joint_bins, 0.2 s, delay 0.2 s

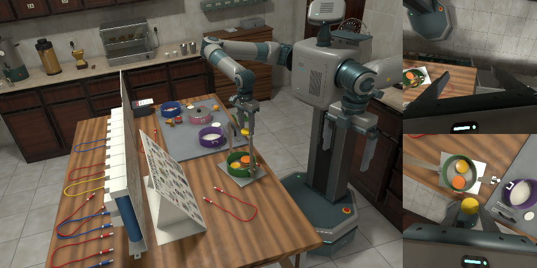R joints 107 16 -101 107 -76 80 83, 518 2 163, -1 -1 -100, 9 -100 1, 53. L joints -19 123 22 100 121 -84 21, 506 502 305, 0 0 -100, 0 100 0, 128. Torso joints 689. Base. Camera 1219 963 915, -37 -76 -53, -86 49 -11

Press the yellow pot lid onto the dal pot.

122 122 128 95 128 132 102 86 128 128 128 128 128 128 128 255 128 128 128 128
